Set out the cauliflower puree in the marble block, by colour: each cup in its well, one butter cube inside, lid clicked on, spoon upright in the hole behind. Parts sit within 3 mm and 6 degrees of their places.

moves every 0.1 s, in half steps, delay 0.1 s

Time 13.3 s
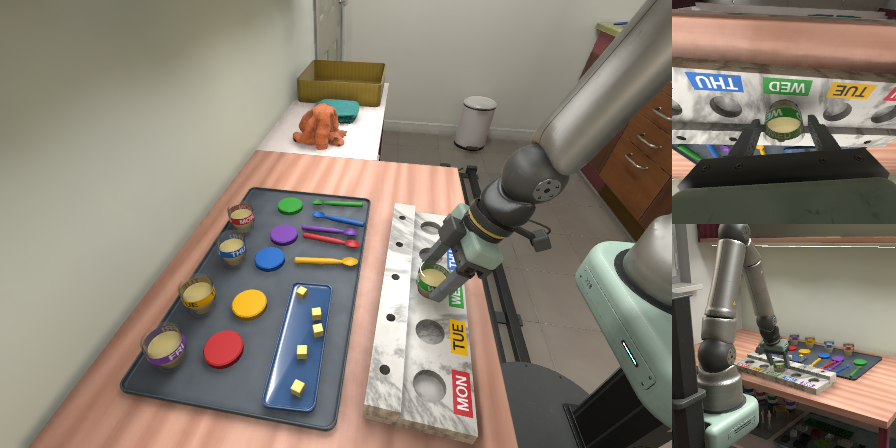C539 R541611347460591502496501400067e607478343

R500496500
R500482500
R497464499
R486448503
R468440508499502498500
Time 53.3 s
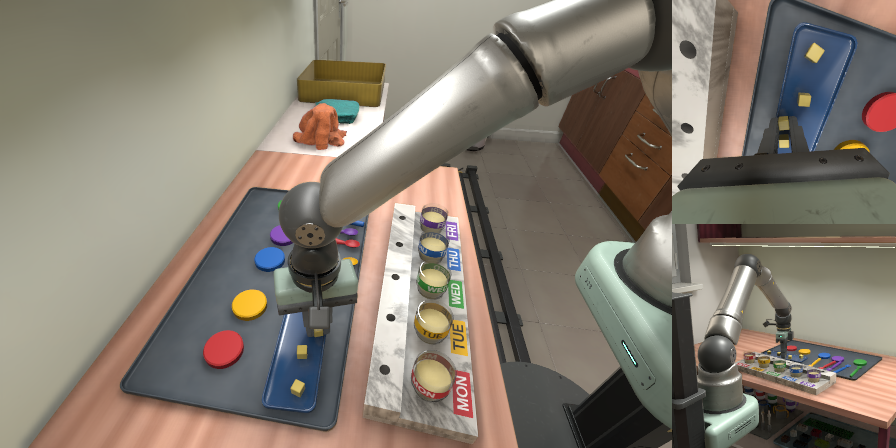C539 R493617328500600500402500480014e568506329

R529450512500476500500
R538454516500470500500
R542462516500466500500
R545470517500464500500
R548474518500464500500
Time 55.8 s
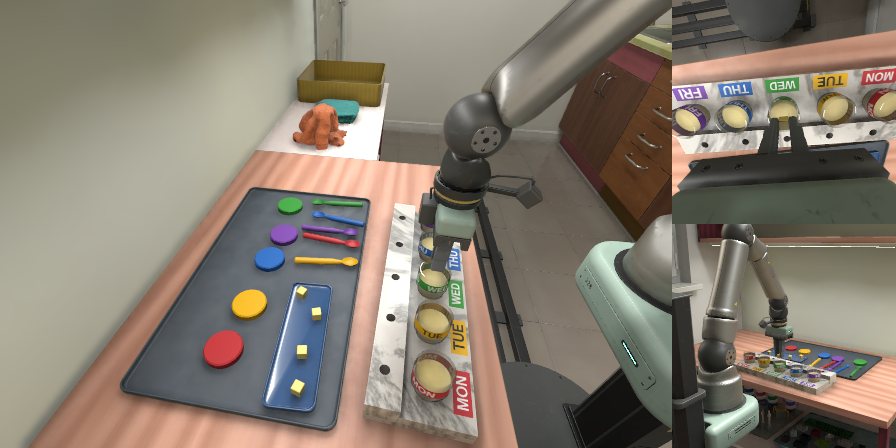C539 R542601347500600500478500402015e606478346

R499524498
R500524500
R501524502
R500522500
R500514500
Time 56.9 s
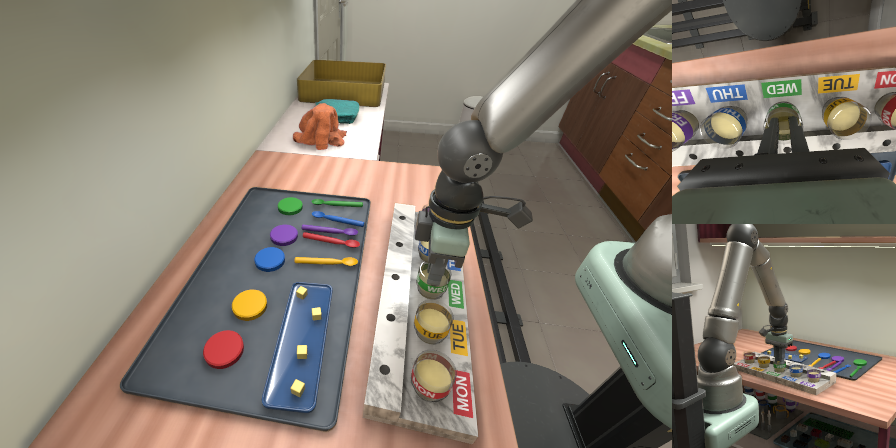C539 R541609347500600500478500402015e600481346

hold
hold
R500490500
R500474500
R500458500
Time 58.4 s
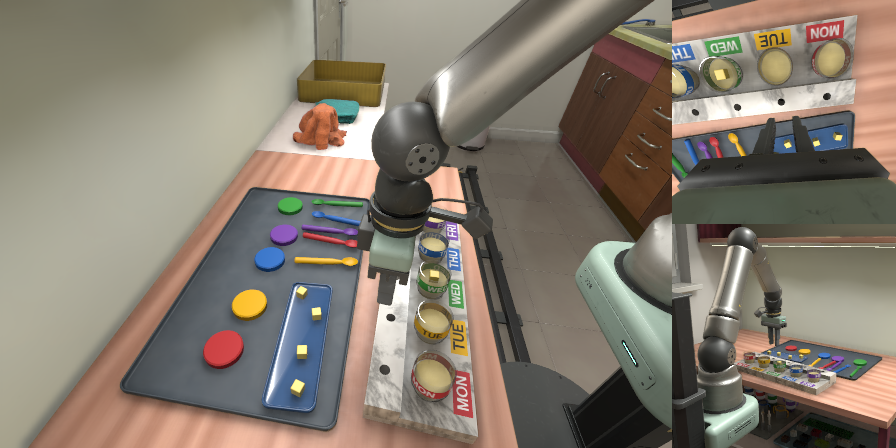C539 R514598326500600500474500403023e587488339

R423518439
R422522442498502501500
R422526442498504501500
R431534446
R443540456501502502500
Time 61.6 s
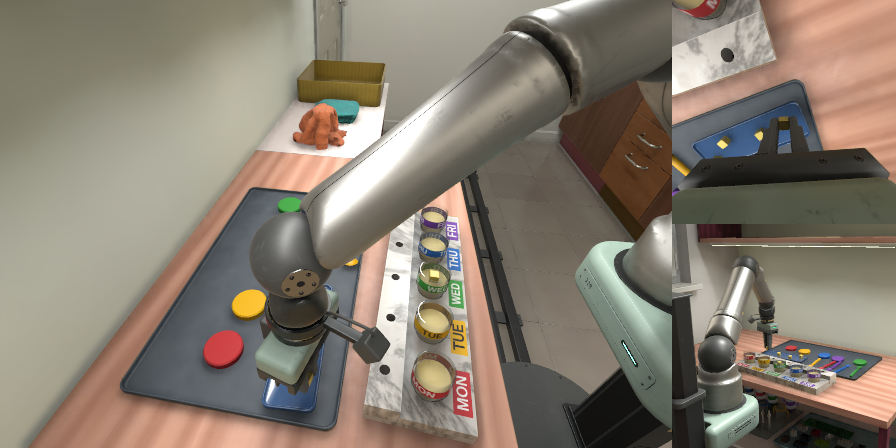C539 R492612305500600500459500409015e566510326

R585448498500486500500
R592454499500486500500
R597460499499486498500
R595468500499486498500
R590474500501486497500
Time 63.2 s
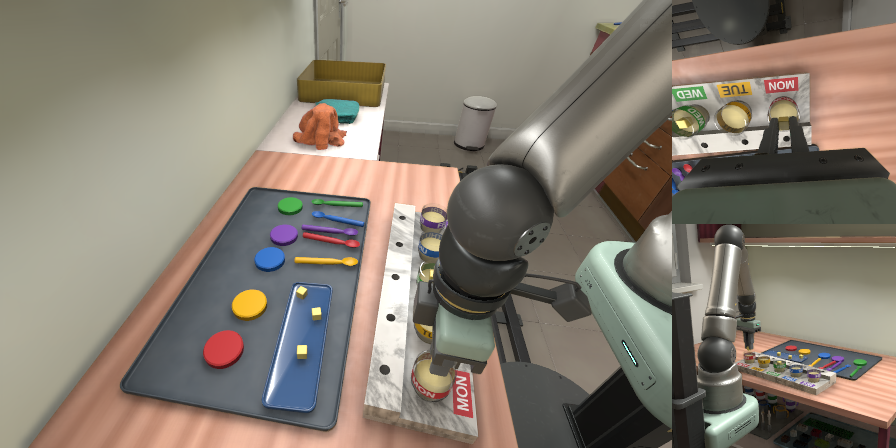C539 R532601305499600500478500402015e596484331

R500526500
R500524500
R500520500
R500514500
R500508500
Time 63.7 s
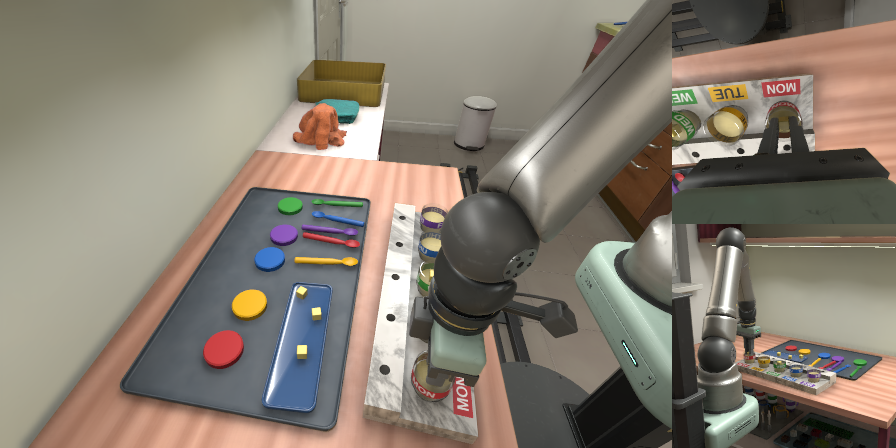C539 R532608305499600500478500402015e592486330

hold
hold
R500500500500500500504
hold
R500498500
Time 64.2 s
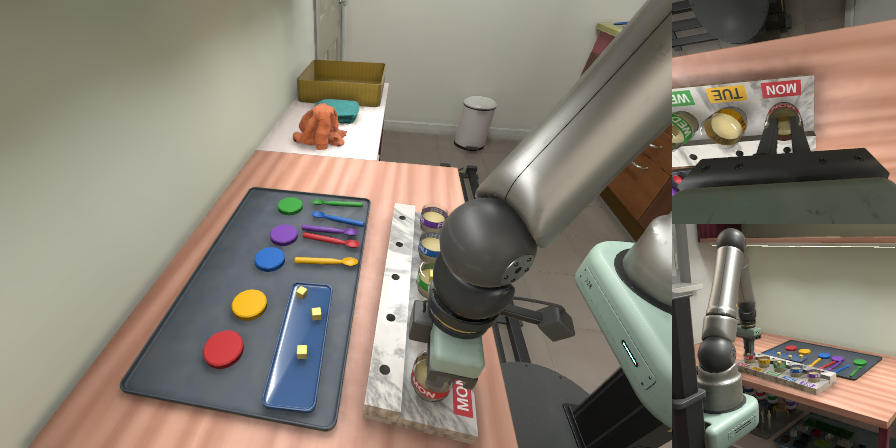C539 R532609305499600500478500402019e591486330

R500482500
R500464500
R498452501500498500500
R492448502
R475458509500494500500
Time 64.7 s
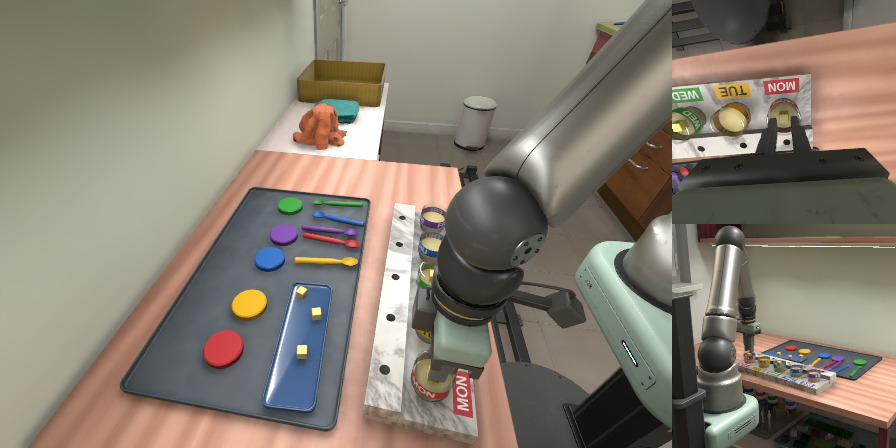C539 R532601305499600500479500402019e597483332

R454474515499490498504
R428494522501486497500
R413506528500484500500
R405518530500482500500
R404524532500480500500
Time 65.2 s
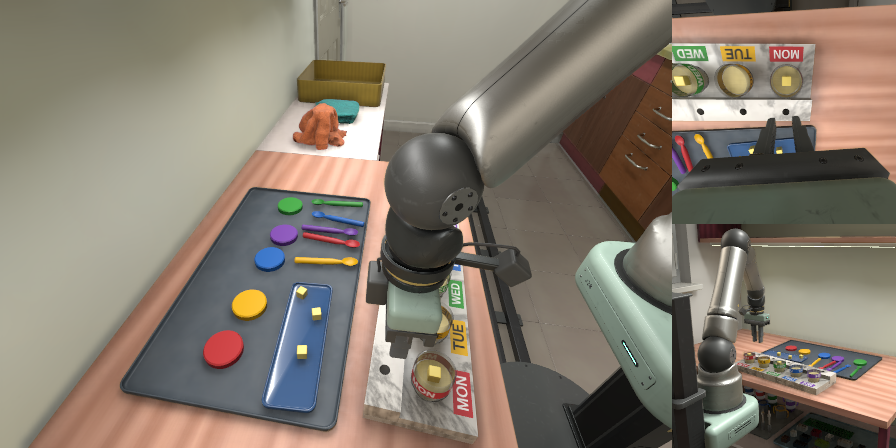C539 R517596309500600500489500401023e588488333

R405530530501480502500
R411534529501482502500
R424544522500484500500
R438550519500488500500
R464544510499494503500
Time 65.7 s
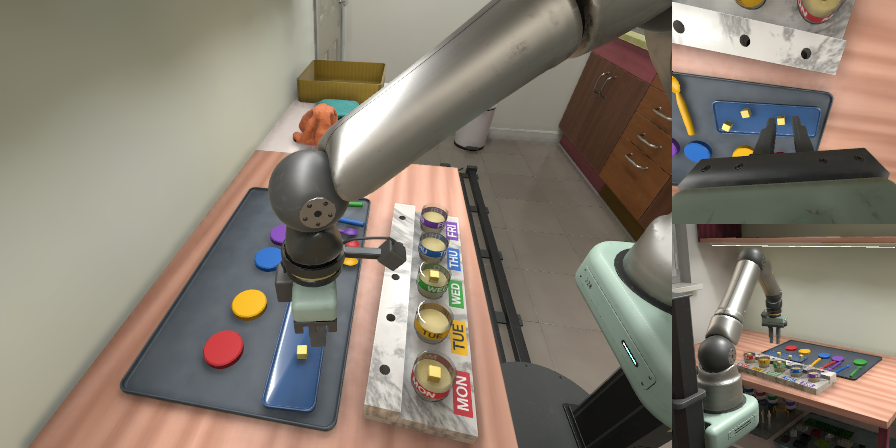C539 R492605317501600500506500400023e569504336

R486534503
R498518501
hold
R500500500
hold
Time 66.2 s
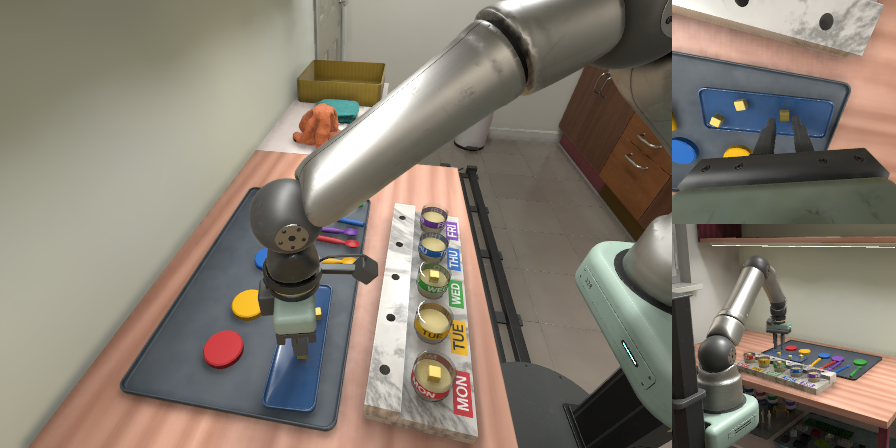C539 R487613319500600500509500400023e564510337

R500504500
R502514499500506500500
R502526499500512500500
R502528499
R502526499
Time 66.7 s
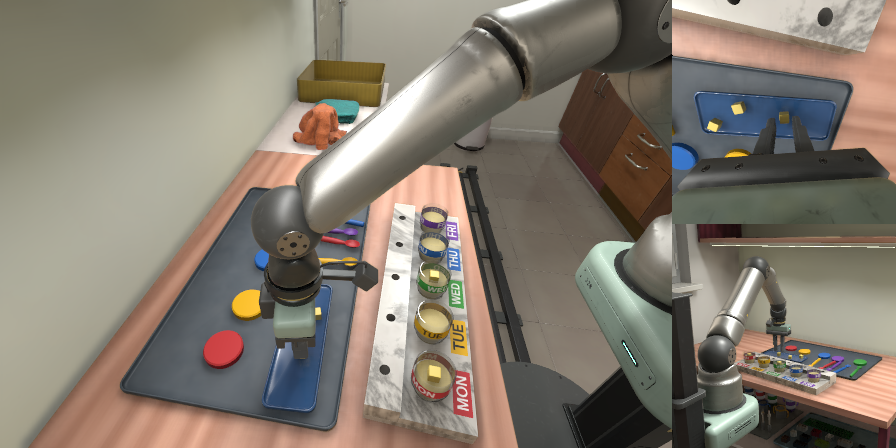C539 R487616319500600500505500400023e563511336

R500516500
R500508500
hold
R500502500
R500500500500500500492
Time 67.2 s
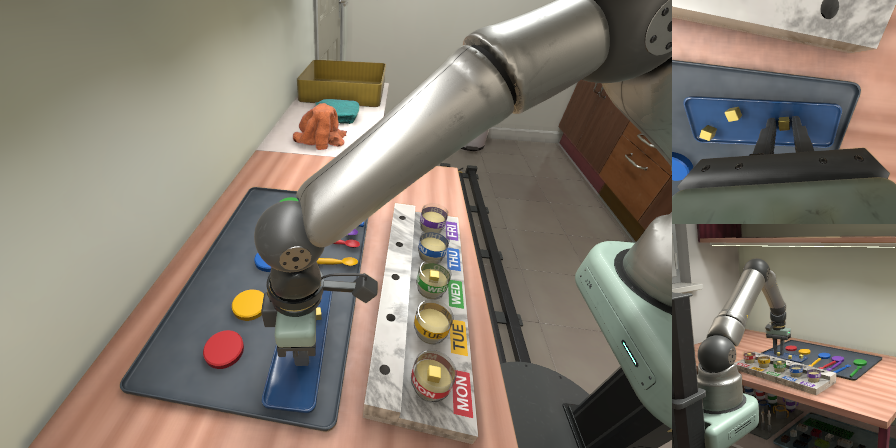C539 R487620319500600500504500400023e562513336

R500500500
hold
hold
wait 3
R503482501
R510462502500502500500
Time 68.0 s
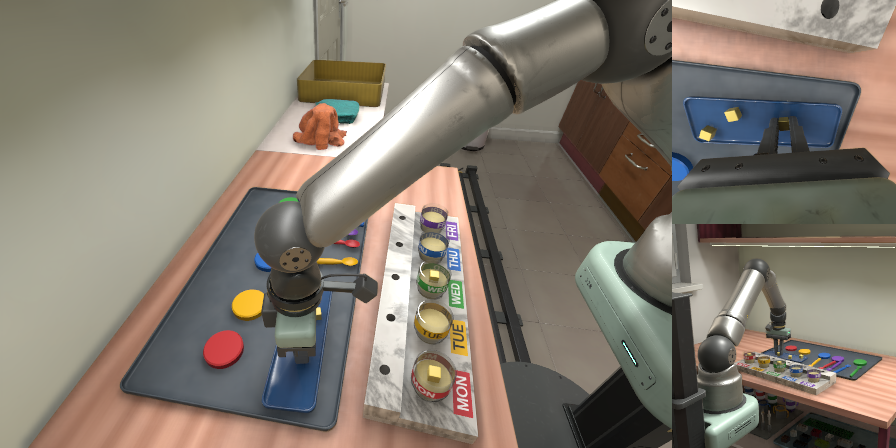C539 R487620319500600500504500400015e562513336

R534446505500506500500
R558442508502508499500
R581444512500512500500
R592450512500516500500
R599454516500516500500
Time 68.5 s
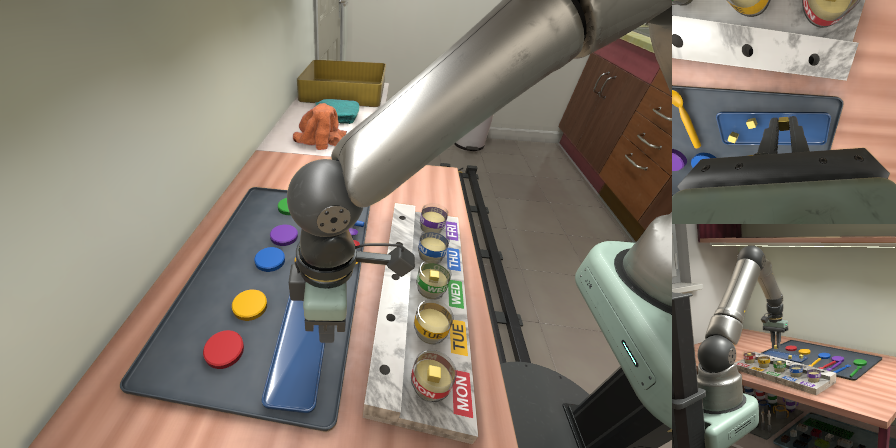C539 R500607320500600500498500400015e574499337

R602460514499516498500
R602468514501516497500
R598474514502516499500
R584490510500512500500
R564506509499508498500
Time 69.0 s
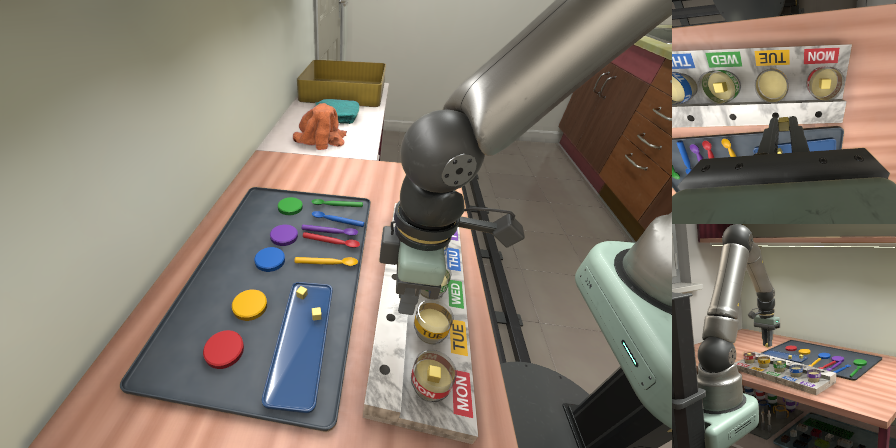C539 R527597324499600500482500402015e597482339

R537522505
R515526503
R504518500
R500506500
R500502500
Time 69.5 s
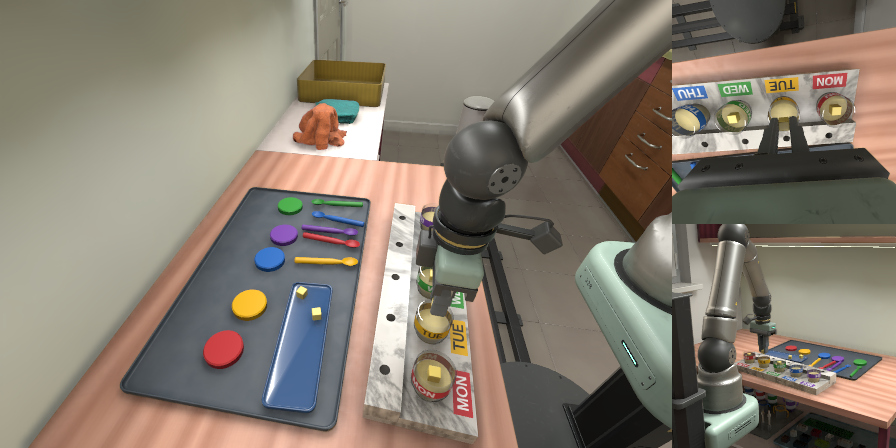C539 R537601326500600500479500402015e602480339

hold
R500500500
hold
R500504500
R502512499
R503520501
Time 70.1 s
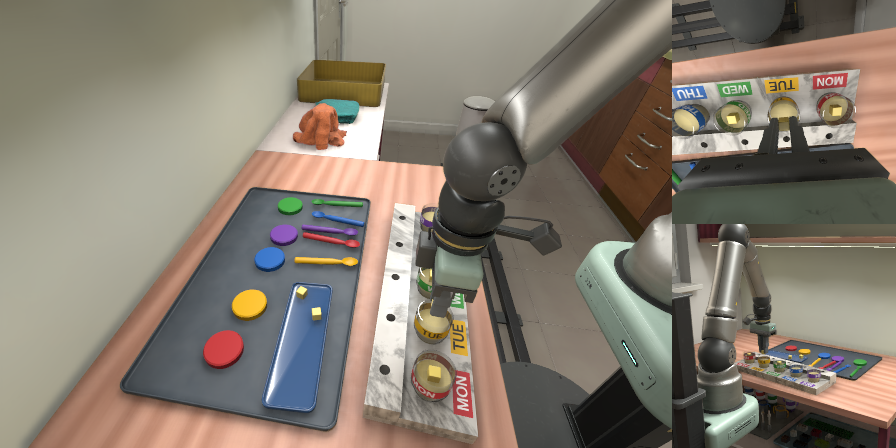C539 R537601326500600500479500402015e601480339

R502524499
R500526500
R500524500
R500518500
R500510500
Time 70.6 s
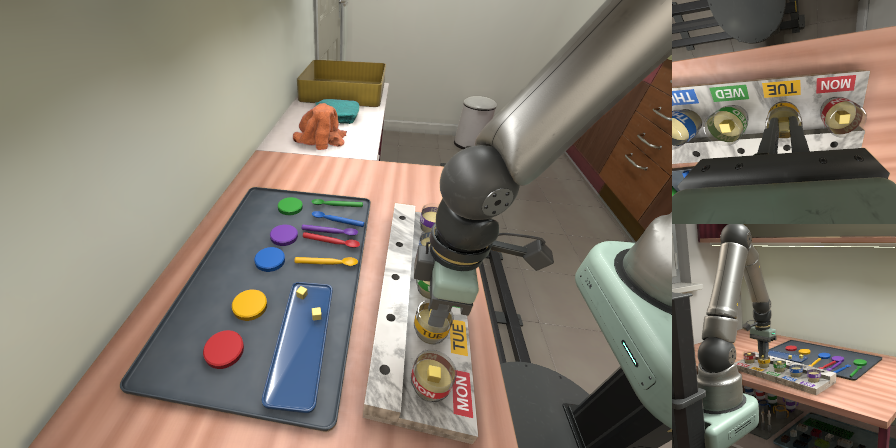C539 R537608326500600500479500402015e597482338

R500504500
hold
hold
R500500500500500500503
hold
R500492500
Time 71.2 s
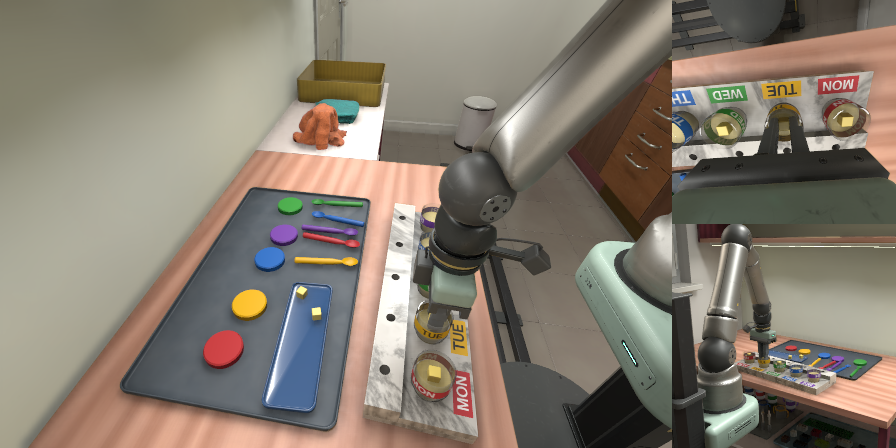C539 R537609326500600500479500402015e596483338

R500474500
R498456501
R496446502
R484452504500496500500
R465466507500490500500
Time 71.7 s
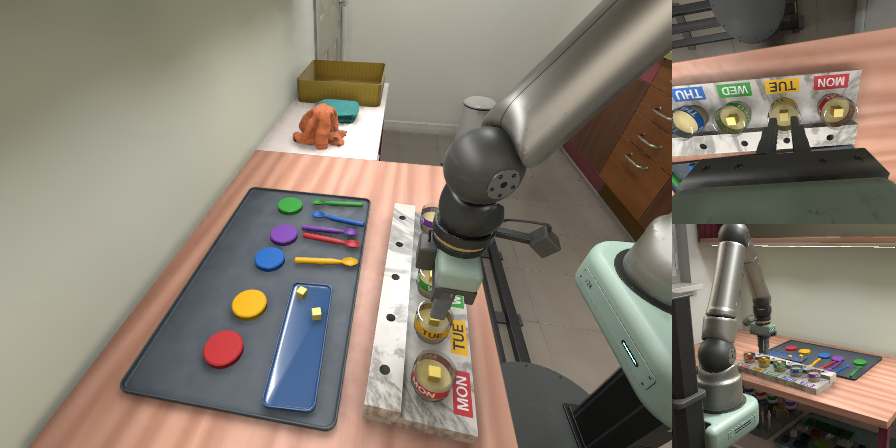C539 R537600326500600500479500402018e602480339

R441484513500486500505
R421500517500480500500
R407514522500478500500
R403522522500476500500
R404526523500476500500
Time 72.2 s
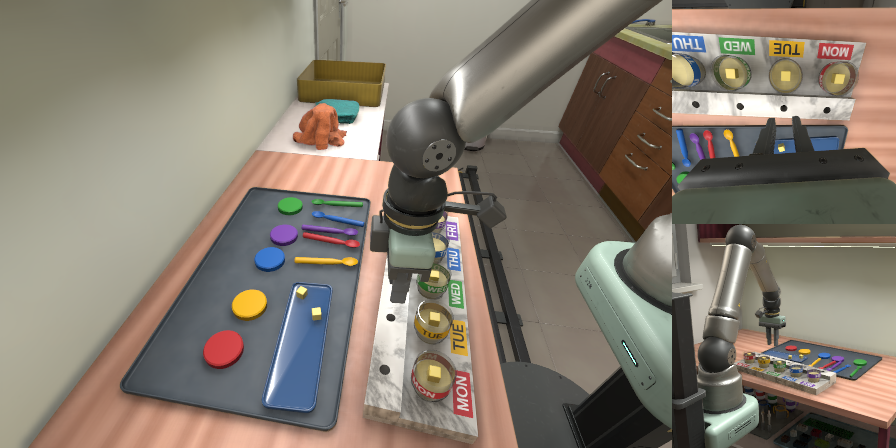C539 R517598330500600500496500400023e587488342

R405532521500476500500
R415540520501480502500
R430548517501484502500e440558518
R452548512499488503500e454548515
R476542506e473530505
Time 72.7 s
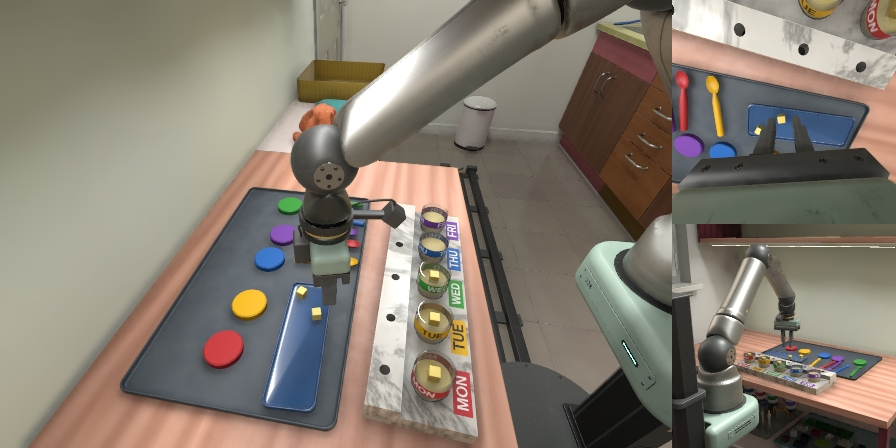C539 R494608336501600500515500401023e569503346

R493526499e487514500
hold
R500502500500500500500
hold
hold
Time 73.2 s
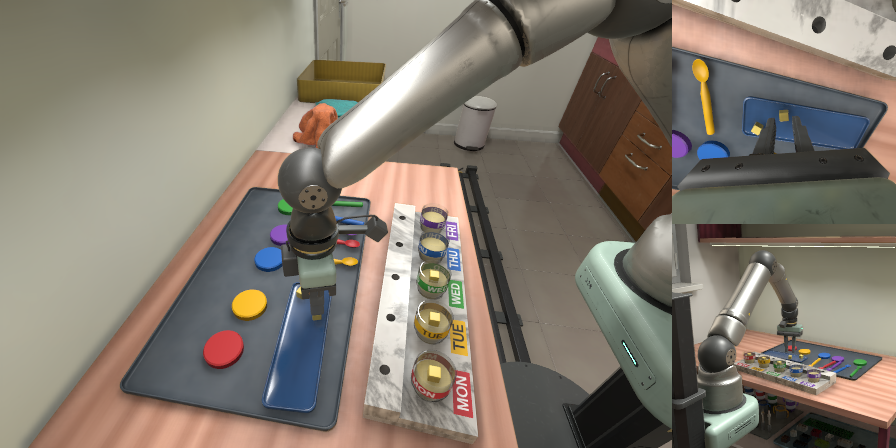C539 R492613336500600500517500401023e567505346

R501514502500502500500
R501526502500504500500
R500530500
R499526498
R500518500
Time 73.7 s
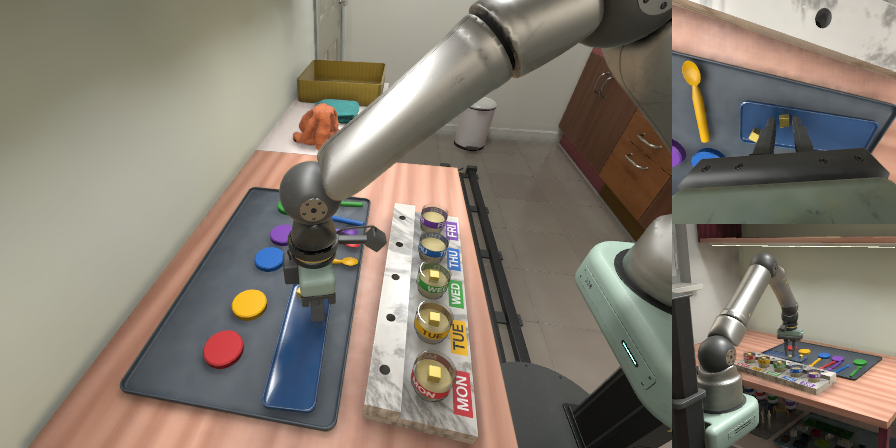C539 R492618336500600500515500401023e566507346

R500508500
hold
R500500500500500500491
hold
hold
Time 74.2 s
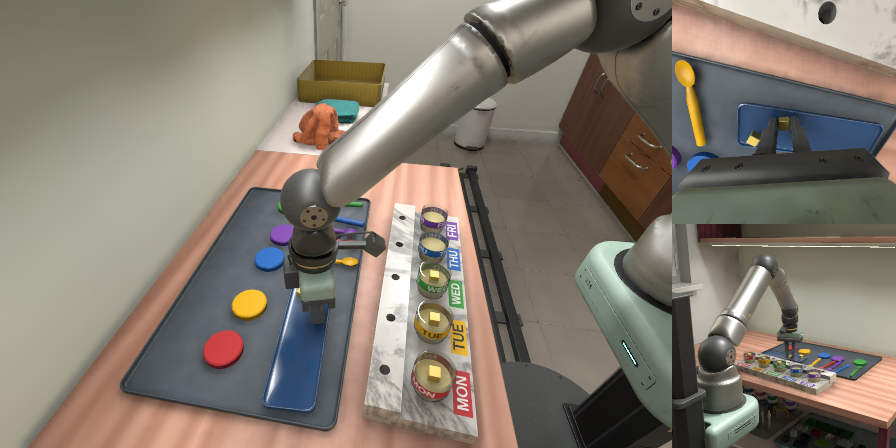C539 R492620336500600500515500401014e565508346

hold
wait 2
R503480501
R508460503
R526444516500504500500
R547438529500510500500
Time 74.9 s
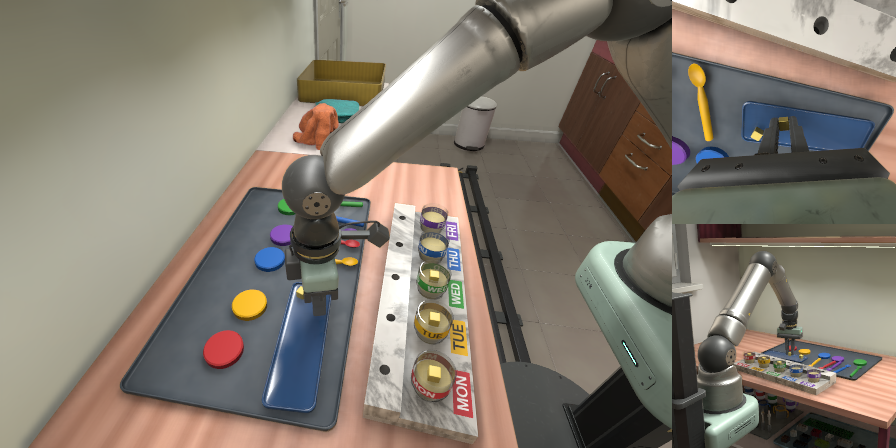C539 R495613337500600500514500401014e569503346

R569442541500516500500
R582452547500518500500
R586460552500518500500
R591466552501520497500
R591472554501520497500
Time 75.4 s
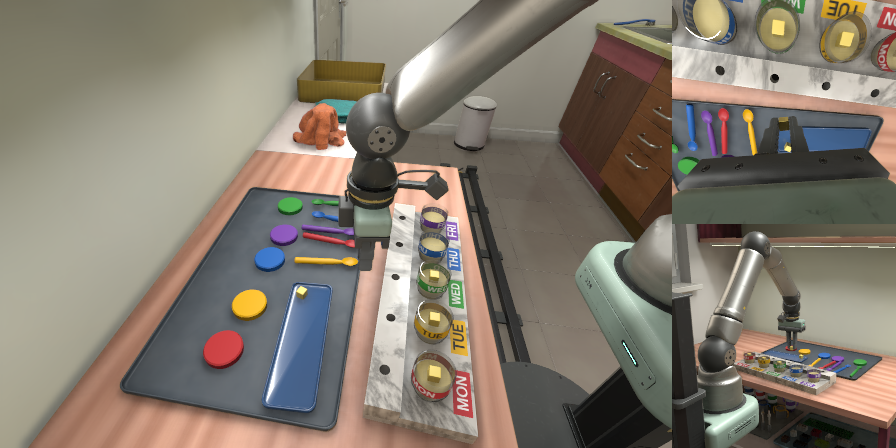C539 R514600349499600500499500400014e585489349

R592476555499520498500
R594480554500518500500
R590486554500518500500
R579500547499514498500
R560516536501508497500
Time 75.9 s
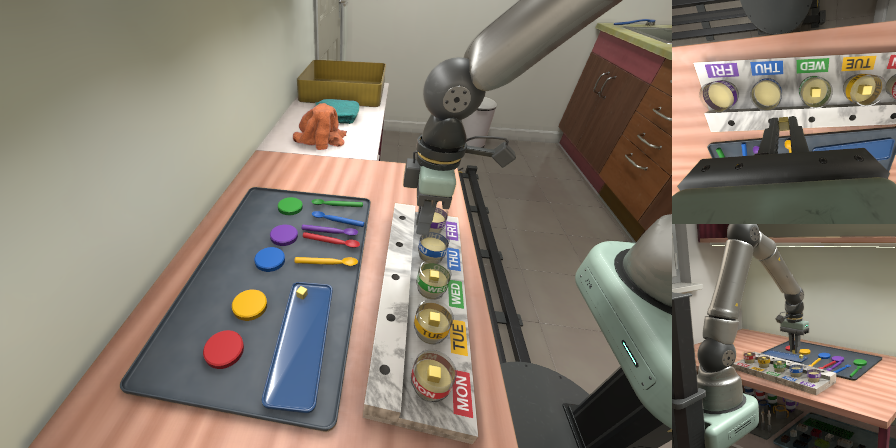C539 R540595364499600500481499402014e606478351

R535526520502504499500
R514530509
R504520503
hold
hold
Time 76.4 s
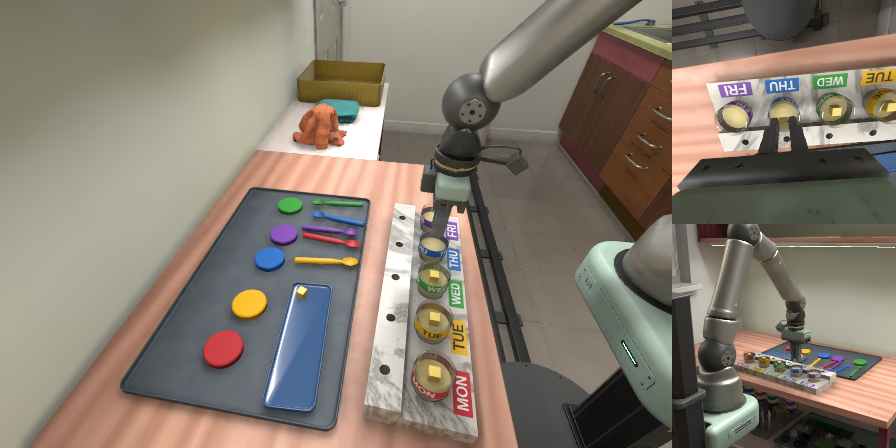C539 R546601368500600500478500402014e608478353

hold
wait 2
R500510500
R500518500
R500524500
R502526499
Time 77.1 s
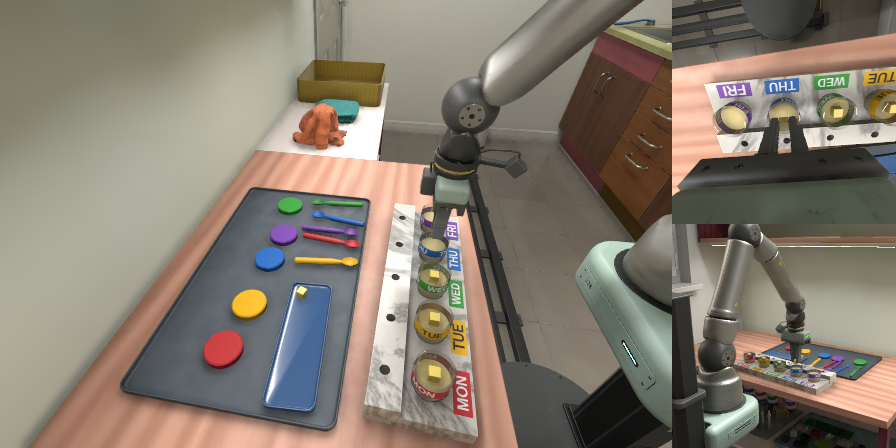C539 R546603368500600500478500402014e606478353

R500524500
R500520500
R500514500
R500508500
hold
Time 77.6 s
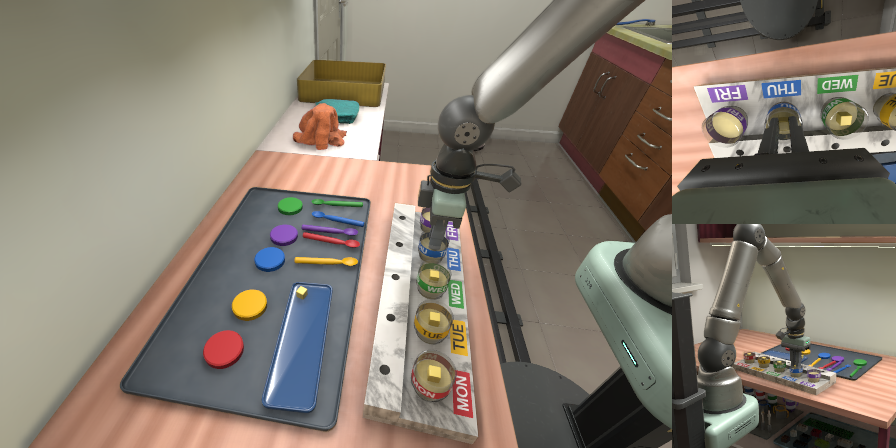C539 R546608368500600500478500402014e603480354

hold
hold
R500500500500500500504
hold
hold
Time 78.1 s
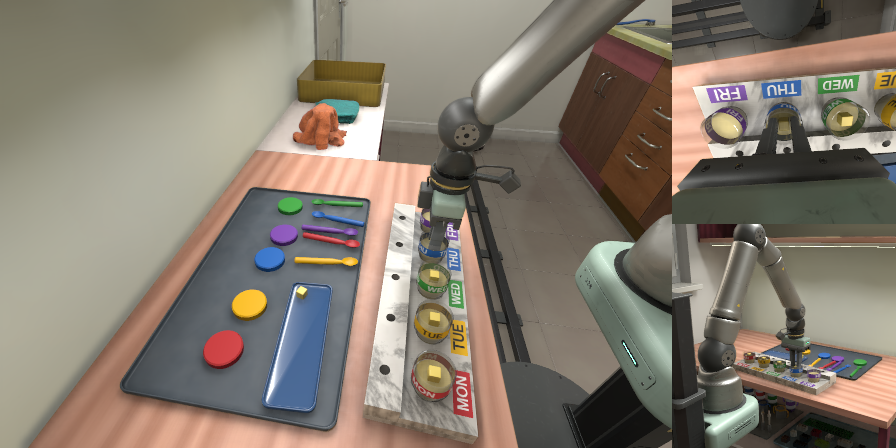C539 R546609368500600500478500402018e602480354

hold
R500490500
R500470500
R499450498500502500500
R494436497
R476438492500506500500
